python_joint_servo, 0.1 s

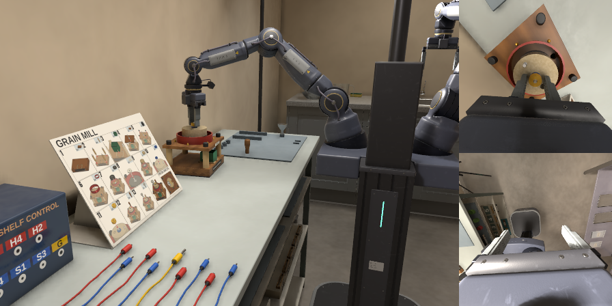R joints -7 9 16 84 -21 95 23, 402 -189 400, 0 0 -100, 0 -100 0, 110. L joints 95 30 -28 61 23 74 -154, -104 722 189, 0 0 -100, -57 -82 0, 34. Torso joints 590. Base. Camera -1453 73 474, 90 33 -27, 35 -94 0
right.servo_j([-0.128, 0.164, 0.271, 1.465, -0.366, 1.655, 0.394])
right.gripper.move(0.110)
left.servo_j([1.656, 0.526, -0.481, 1.062, 0.407, 1.297, -2.695])
left.gripper.move(0.034)
torso.move(0.590)
base.move(0.000, 0.000, 0.000)

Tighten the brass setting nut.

left.servo_j([1.627, 0.534, -0.533, 1.060, 0.437, 1.305, -2.395])
